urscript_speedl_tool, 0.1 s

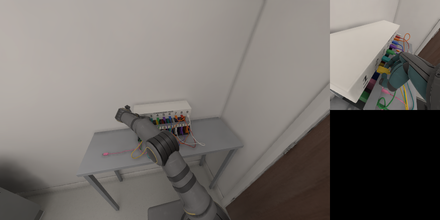R -135 515 565, -11 86 50, 99 4 16, 3, tips 11 29 89, 15 51 92, 6 38 53. Base. Camera 1543, 0 59 81, 100 0 0

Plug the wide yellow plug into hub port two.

speedl(in_tool([0.005, -0.002, 0.002, 0.01, 0.04, -0.03]), a=5)
rq_move(255)
set_thumb([0.000, 0.000, 0.000])
set_index([0.000, 0.000, 0.000])
set_middle([0.000, 0.000, 0.000])
set_base([0.000, 0.000, 0.00])
